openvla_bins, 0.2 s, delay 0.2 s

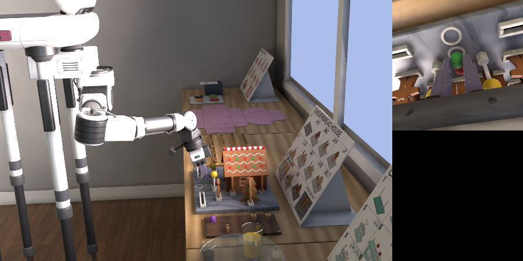R 38 167 1740, 35 89 29, -4 -30 95, 17. Base. Camera 1529, -4 -95 -30

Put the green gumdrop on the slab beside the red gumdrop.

129 130 129 128 128 128 29 128 128 128
